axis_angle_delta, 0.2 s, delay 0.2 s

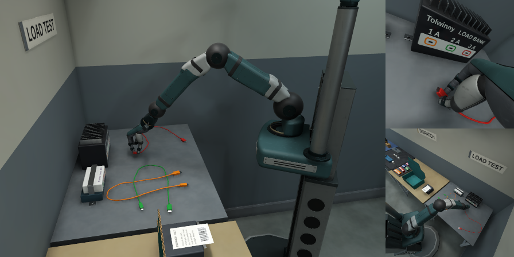R 706 120 31, -4 15 -99, 100 -6 -5, 2, tips 16 33 125, 16 57 126, 7 44 65. Base. Camera 51 1136 705, 31 -85 -43, -94 -34 0

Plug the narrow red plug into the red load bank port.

position: 3.1 0.7 -1.0; rotation: 0.57 0.06 -0.82 9.3; gripper: 0.0; thumb: 0.0 0.5 -0.1; index: 0.1 -0.5 -0.2; middle: 0.0 0.0 0.0
